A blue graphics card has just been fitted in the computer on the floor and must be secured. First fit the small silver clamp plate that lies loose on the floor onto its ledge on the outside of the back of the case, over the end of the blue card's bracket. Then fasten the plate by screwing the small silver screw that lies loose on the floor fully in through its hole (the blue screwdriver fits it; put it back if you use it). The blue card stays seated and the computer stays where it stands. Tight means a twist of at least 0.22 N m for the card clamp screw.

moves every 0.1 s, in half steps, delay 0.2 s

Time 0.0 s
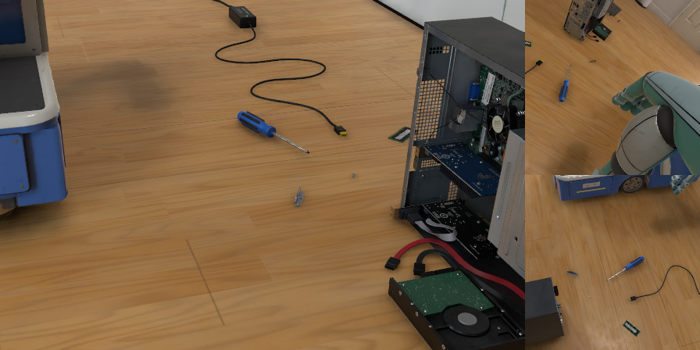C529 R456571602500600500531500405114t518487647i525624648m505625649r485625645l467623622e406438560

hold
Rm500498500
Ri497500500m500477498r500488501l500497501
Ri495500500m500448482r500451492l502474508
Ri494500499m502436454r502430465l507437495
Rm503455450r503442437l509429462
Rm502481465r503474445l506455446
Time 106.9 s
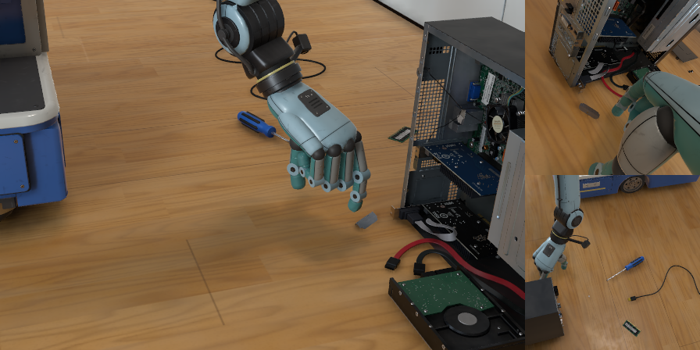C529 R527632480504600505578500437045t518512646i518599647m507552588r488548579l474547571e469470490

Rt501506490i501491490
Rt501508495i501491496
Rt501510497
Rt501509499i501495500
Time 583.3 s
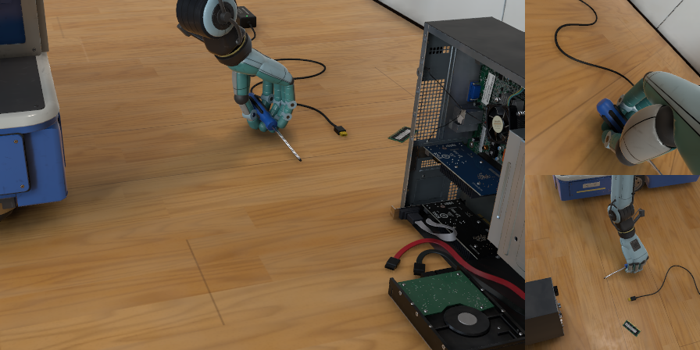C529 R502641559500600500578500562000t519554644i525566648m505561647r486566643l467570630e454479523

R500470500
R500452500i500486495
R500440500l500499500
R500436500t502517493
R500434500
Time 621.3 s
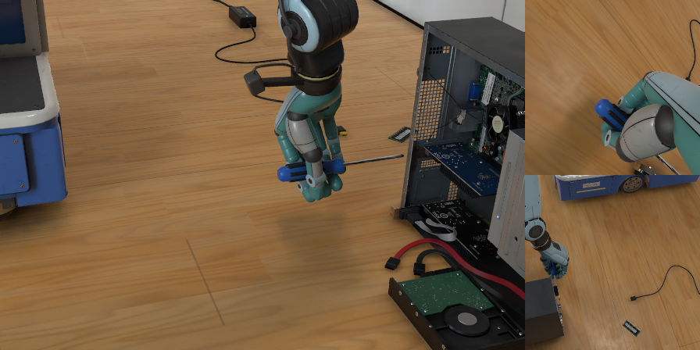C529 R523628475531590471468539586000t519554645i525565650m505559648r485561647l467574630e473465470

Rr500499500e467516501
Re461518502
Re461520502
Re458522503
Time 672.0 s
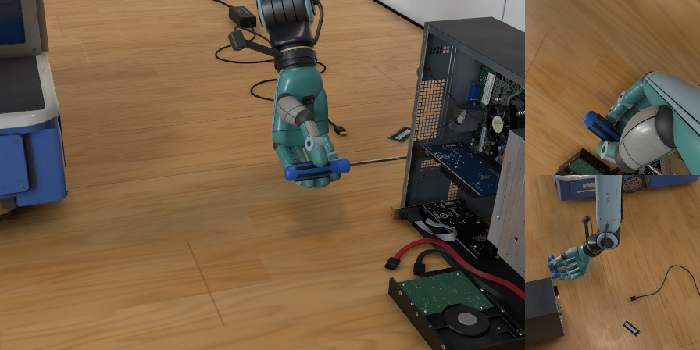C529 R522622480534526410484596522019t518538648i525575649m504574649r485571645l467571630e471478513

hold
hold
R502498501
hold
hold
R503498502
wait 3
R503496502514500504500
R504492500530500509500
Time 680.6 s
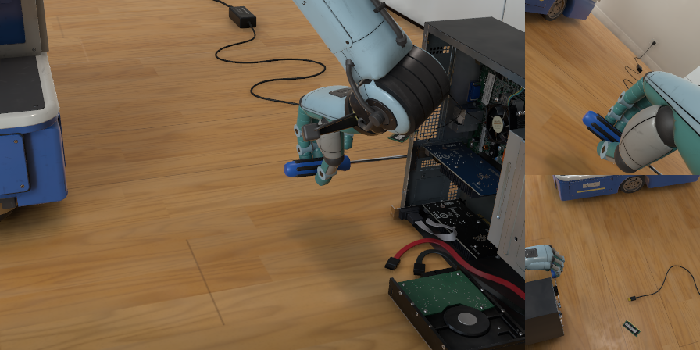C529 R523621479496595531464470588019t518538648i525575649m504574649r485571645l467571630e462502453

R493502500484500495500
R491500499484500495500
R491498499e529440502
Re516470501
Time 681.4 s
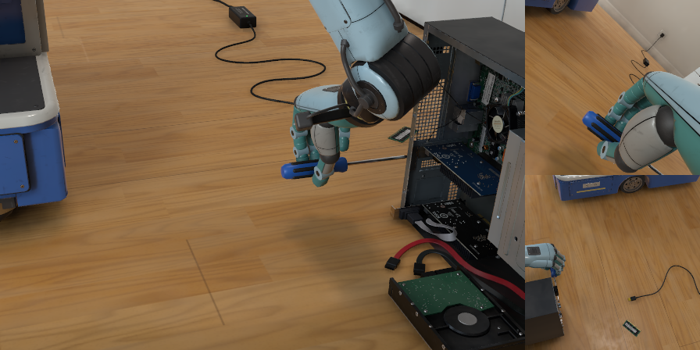C529 R522621478499597524463477590019t518538648i525575649m504574649r485571644l467571630e468490454

R498500508469500490500e543406526
R498496511456498487500e552376541
R495494511450498486500
R495494511448498485500
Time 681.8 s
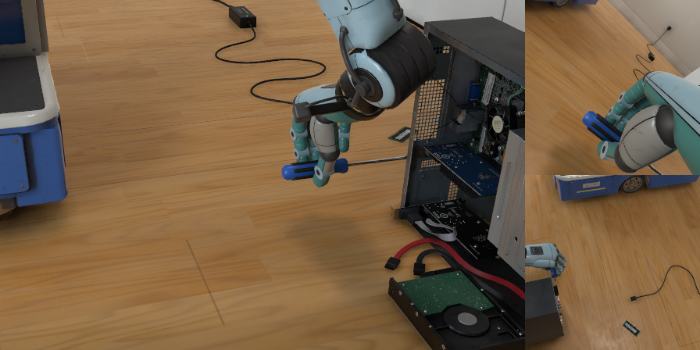C529 R522622478502599512463490592019t518538648i525575649m504574649r485571644l467571630e473480457

R495496511448500485500
R495498511448500485500
R495500511448500485500
R495500511448500485500
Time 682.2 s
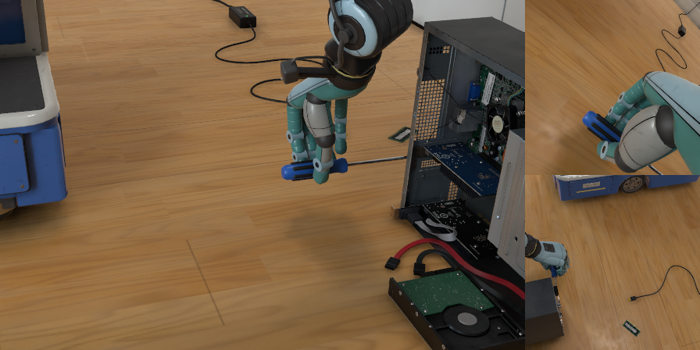C529 R522622479510598485463518591019t518538648i525575649m504574649r485571644l467571630e478465466

R495500511448500485500
R495502511448500485500
R497502512451500484500
R500504512453498485500
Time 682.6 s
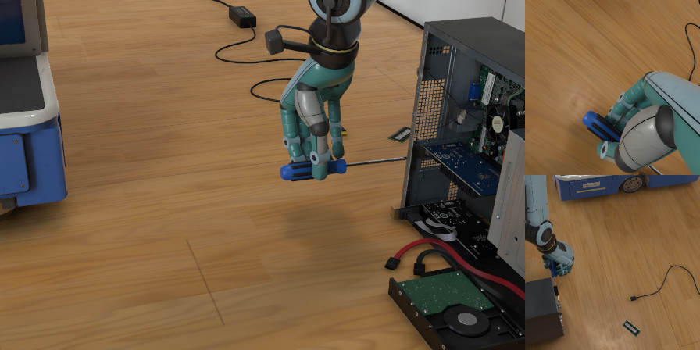C529 R521622479517591462465541584019t518538648i525575649m504574649r485571644l467571630e479460475

R500504512456498484500
R500506512457498485500e474522573
R500506512456500484500
R499506509453500485500
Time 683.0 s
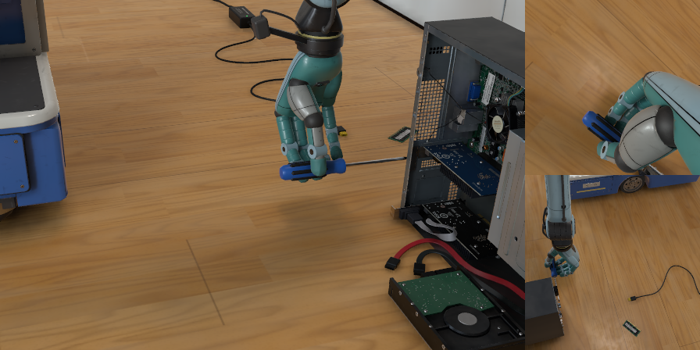C529 R521622479524576439469565569019t518538648i525575649m504574649r485571644l467571630e478458490

R500506507449500483500
R501508506448500482500
R501508506446500481500
R502508504446500481500
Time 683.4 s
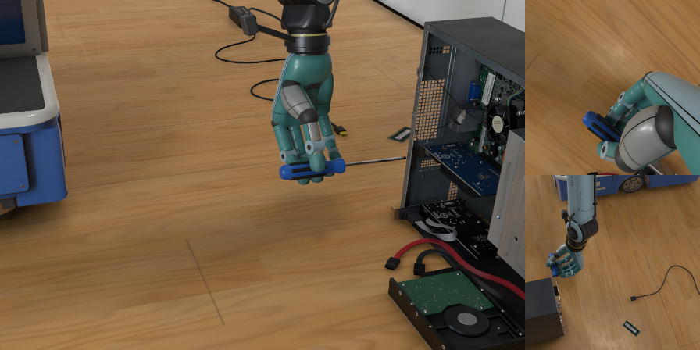C529 R521622480529557423474582551019t518538648i525575649m504574649r485571644l467571630e471466500

R501508503446500481500
R501506503451500484500
R499504502465500488500t498514496
R499500502
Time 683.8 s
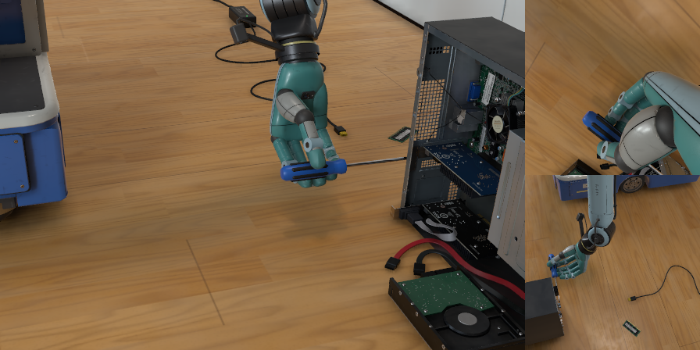C529 R521622480533532411482595527019t518538648i525575649m504574649r485571644l467571630e464479509

hold
hold
hold
R503500499495498497500
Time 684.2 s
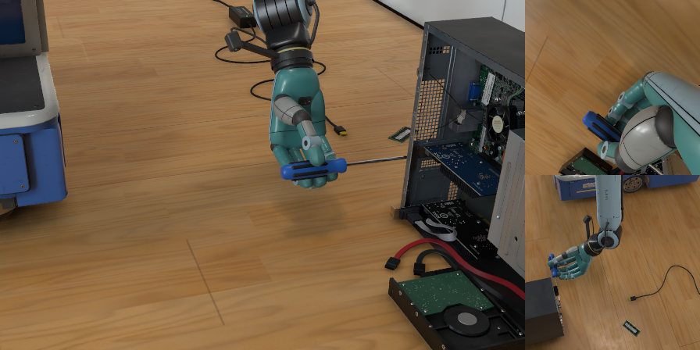C529 R521622480534523409485597519019t518538648i525575649m504574649r485571645l467571630e461484511

R504502500492498498500
R504502500492500498500
R502500501494500499500
hold
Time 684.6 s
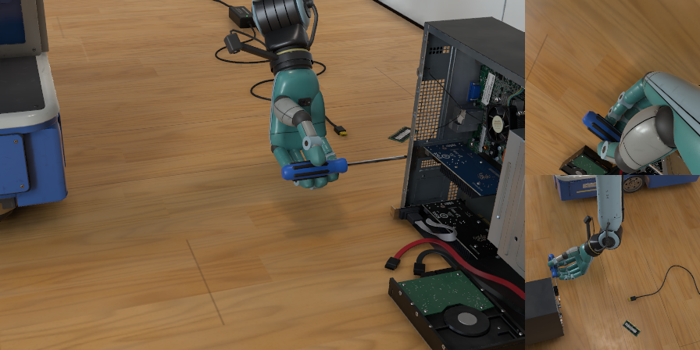C529 R522622480535520408486598516019t518538648i525575649m504574649r485571645l467571630e460486511

hold
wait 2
R503500499
hold
hold
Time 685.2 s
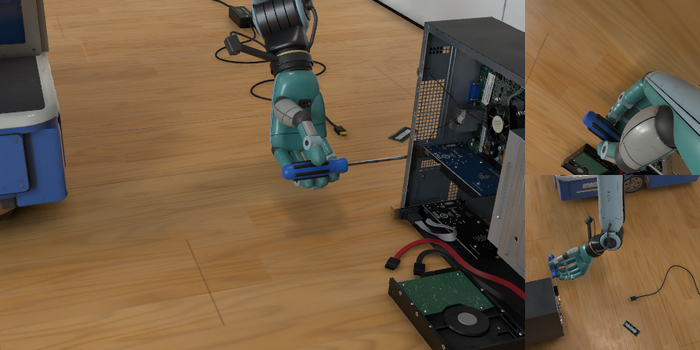C529 R522622480535519408486598515019t518538648i525575649m504574649r485571645l467571630e460487512

R501500498
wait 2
R502500501
R504500500
hold
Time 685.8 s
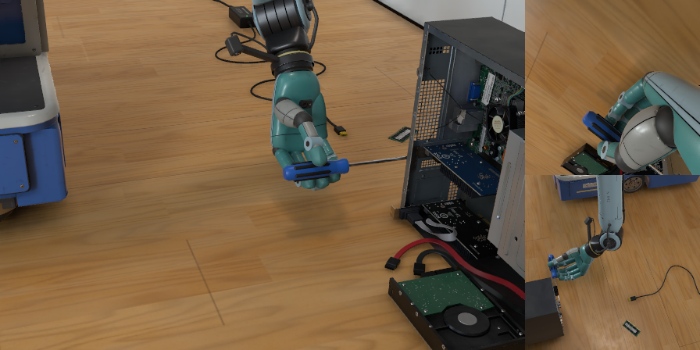C529 R522622480535519408487598515019t518538648i525575649m504574649r485571645l467571630e460488511

R506500501
hold
hold
hold
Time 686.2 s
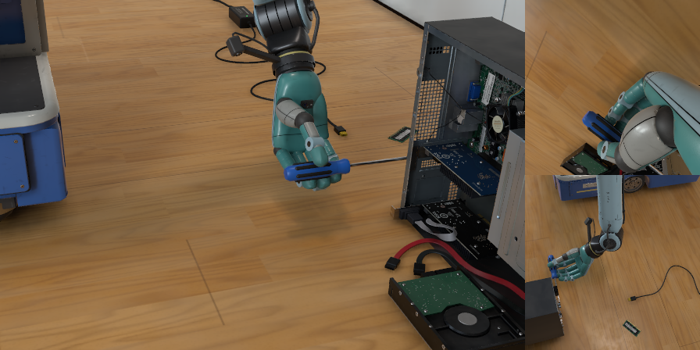C529 R523623480535519408486598515019t518538648i525575649m504574649r485571645l467571630e460488511

R503496499514500504500
R503492499528500508500
R504488498539500512500
R504488498545500514500
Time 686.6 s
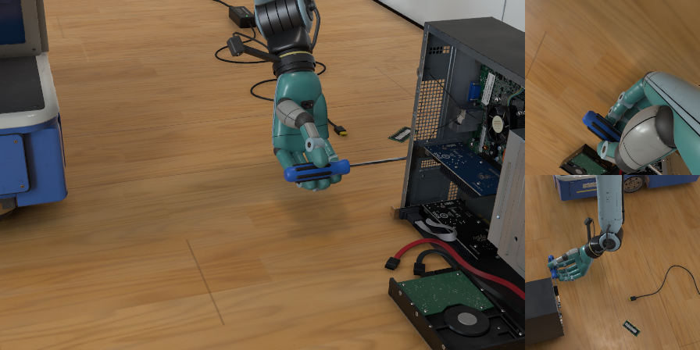C529 R523623480535524409485597519019t518538648i525575649m504574649r485571644l467571630e461485510

R505488496547502515500
R503488495550502514500
R503488495550502514500
R504490493548502513500
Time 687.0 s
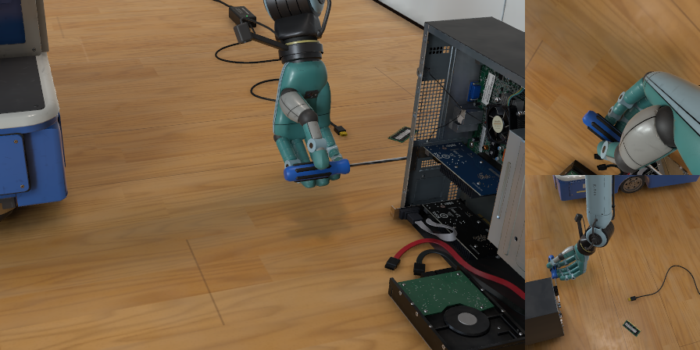C529 R523622480532547418477588541019t518538648i525575649m504574649r485571644l467571630e468472504

R506492494534500509500
R505494496
hold
R504496500504502500500
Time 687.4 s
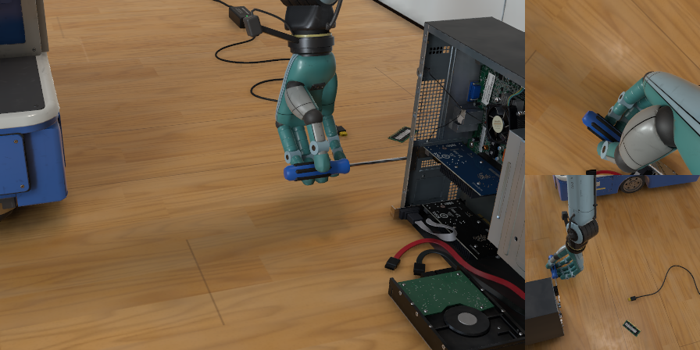C529 R523622480529564429472577558019t518538648i525575649m504574649r485571644l467571630e474463497

hold
hold
hold
R498498499
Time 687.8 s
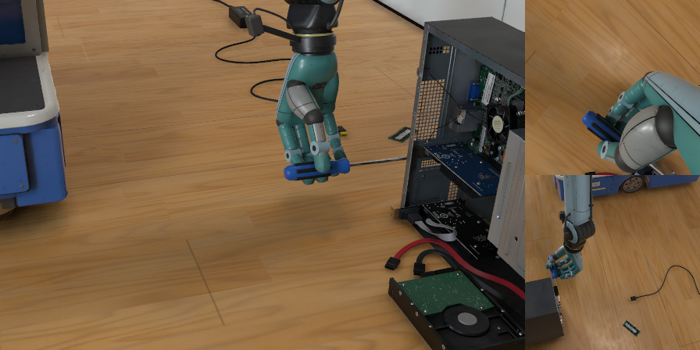C529 R523622480528565430473576559019t518538648i525575649m504574649r485571645l467571630e474463496

R492498498
hold
hold
hold
hold
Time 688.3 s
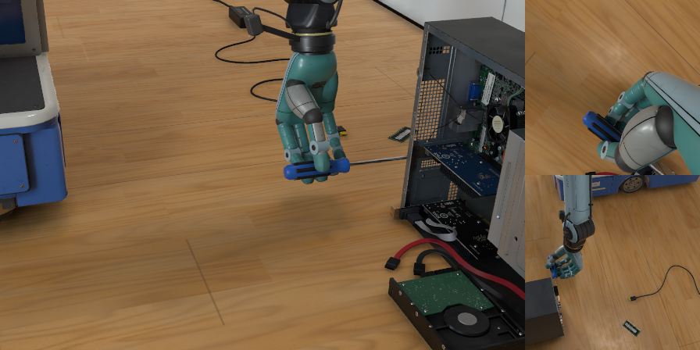C529 R522622479528565430473576560019t518538648i525575649m504574649r485571645l467571630e474462496

R501500498
R503500499
hold
hold
hold
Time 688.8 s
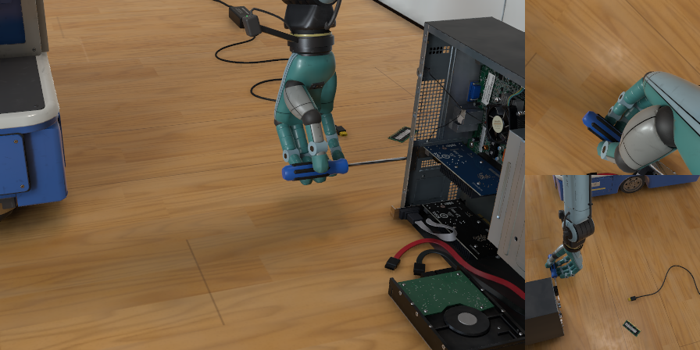C529 R522622479528565430473576560019t518538648i525575649m504574649r485571645l467571630e474462496

hold
hold
R501500503
hold
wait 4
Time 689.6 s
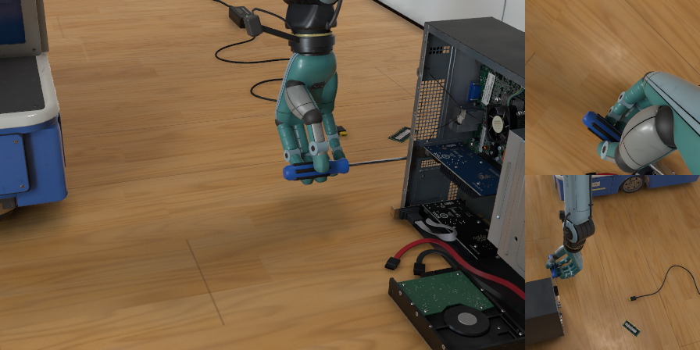C529 R522622480528565430473576560019t518538648i525575649m504574649r485571645l467571630e474463496

R503500499
R504500500
R506498501
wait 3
R503498499514500504500
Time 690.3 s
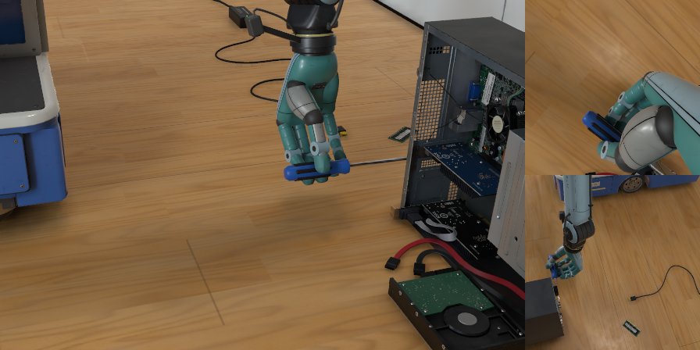C529 R523622480528565430473576560019t518538648i525575649m504574649r485571645l467571630e474463496

R502496497528500508500
R504492493539500512500
R505492491544500513500
R506492490545500514500
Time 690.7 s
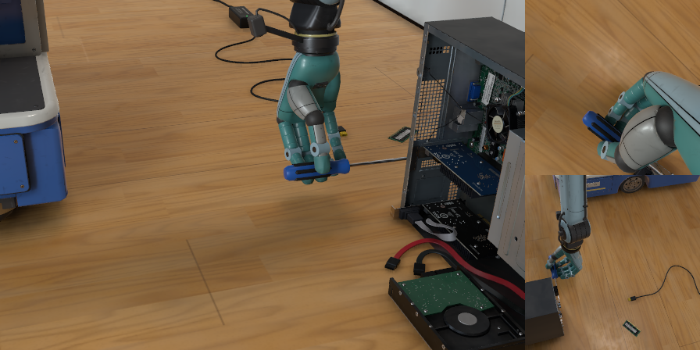C529 R523622480525573437470568567019t518538648i525575649m504574649r485571645l467571630e477460492

R505494491548500513500
R505494491548500513500
R507494493548500513500
R508496495537500509500
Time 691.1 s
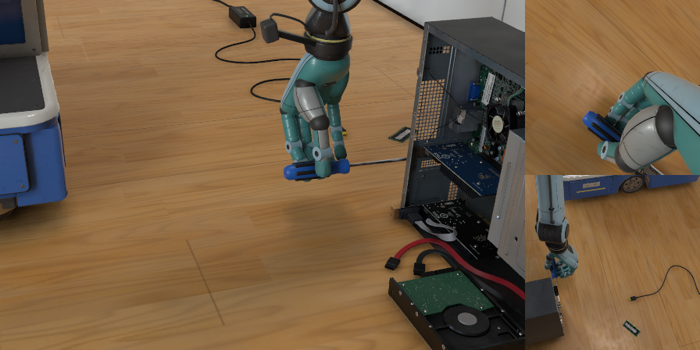C529 R523622479519587455465548580019t518538648i525575649m504574649r485571645l467571630e479459480

hold
hold
hold
hold
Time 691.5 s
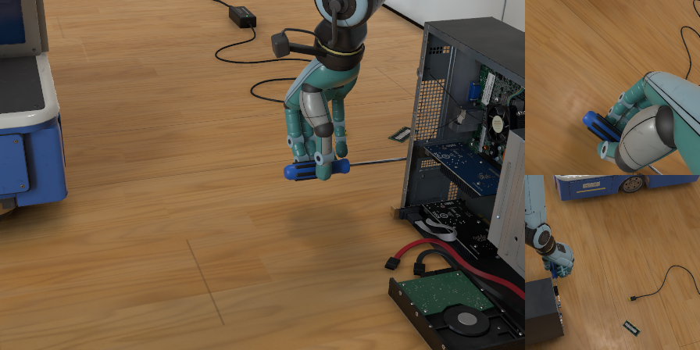C529 R523622479515594469463534587019t518538648i525575649m504574649r485571645l467571630e479461473

hold
R498498499
R494498499
R492498498
R494498499502500501500t500513496
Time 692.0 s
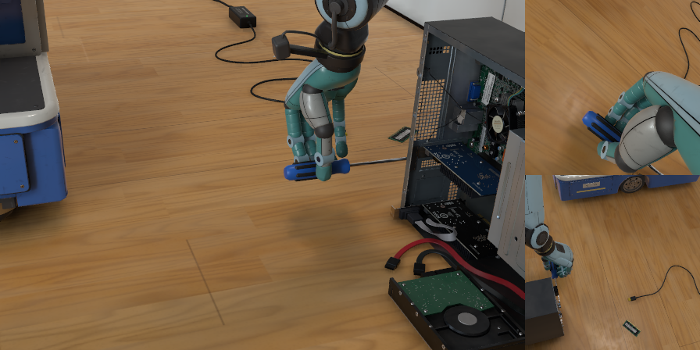C529 R523622479515594470464534587019t518538648i525575649m504574649r485571645l467571630e479461473

hold
hold
hold
hold
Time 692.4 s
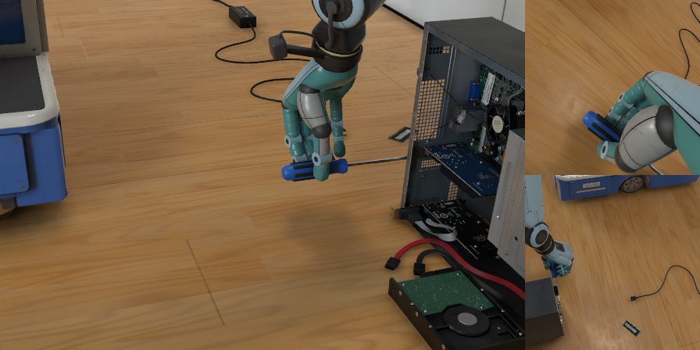C529 R522622479515594471464533587019t518538648i525575649m504574649r485571645l467571630e479461473

R503498499
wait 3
R503500499
R504500500
R506498501
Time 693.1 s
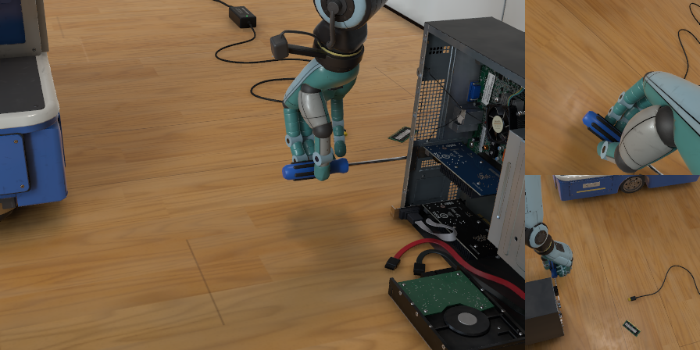C529 R522622479515594471464533587019t518538648i525575649m504574649r485571645l467571630e479461472

R506498501
hold
hold
R504498498514500504500
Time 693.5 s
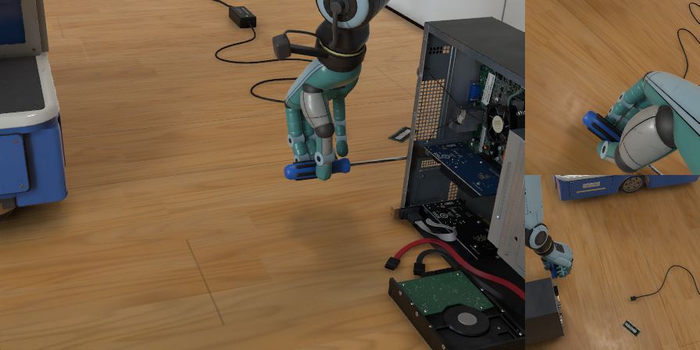C529 R523622479515594471464533587019t518538648i525575649m504574649r485571645l467571630e479461473

R506498494528500508500t499514496i500492498
R505498491540500511500
R506498490544500513500
R506498490547502512500
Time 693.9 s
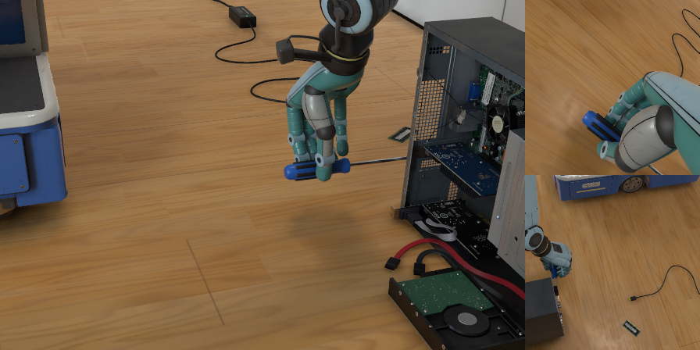C529 R523622479511597480463522590019t519538648i525575650m504574649r485571644l467571630e478465468

R506498490548502513500
R506498490548502513500
R506498490547500512500
R505498491534500509500t498513496
